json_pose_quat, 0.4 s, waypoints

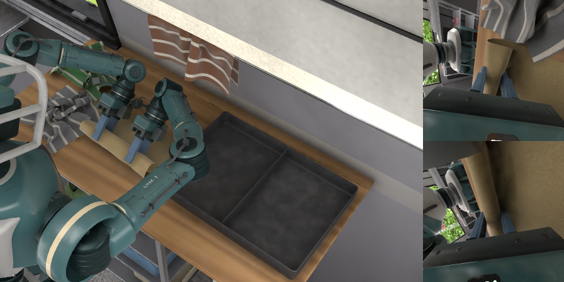R 387 -16 31, -77 1 -64, 64 -1 -77, 29. L 391 110 33, -77 0 -64, 64 -1 -77, 29. Base. Camera -255 -763 1290, 51 38 -78, 60 -80 0
{"right": {"position": [0.387, -0.016, 0.031], "rotation": [0.305, -0.644, -0.635, 0.298], "gripper": 0.029}, "left": {"position": [0.391, 0.110, 0.033], "rotation": [0.299, -0.643, -0.639, 0.298], "gripper": 0.029}, "base": [0.000, 0.000, 0.000]}

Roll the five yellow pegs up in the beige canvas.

{"right": {"position": [0.380, -0.016, 0.031], "rotation": [0.353, -0.619, -0.608, 0.349], "gripper": 0.027}, "left": {"position": [0.382, 0.110, 0.034], "rotation": [0.350, -0.616, -0.613, 0.349], "gripper": 0.027}}
